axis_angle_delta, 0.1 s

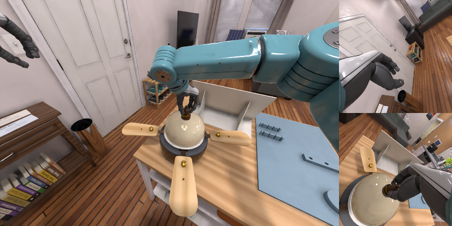R 539 -67 262, 0 0 -100, 57 -82 0, 19, tips 15 30 125, 22 65 125, 4 63 125. L 507 389 467, 34 1 -94, -94 -5 -34, 26, tips 15 -26 124, 21 -68 125, 5 -68 125. Base. Head 0 39. Camera 174 0 543, 78 0 -63, 0 -100 0

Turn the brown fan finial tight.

right position: 0.0 -0.1 0.0; rotation: 0.02 0.00 1.00 18.0; gripper: 2.2; thumb: 0.0 -0.2 0.0; index: 0.0 0.1 0.0; middle: 0.0 0.3 0.0
left position: 0.0 0.0 0.0; gripper: 2.6; thumb: 0.0 0.0 0.0; index: 0.0 -0.1 0.0; middle: 0.0 0.1 0.0
base: 0.0 0.0 0.0
head: -0.1 0.1
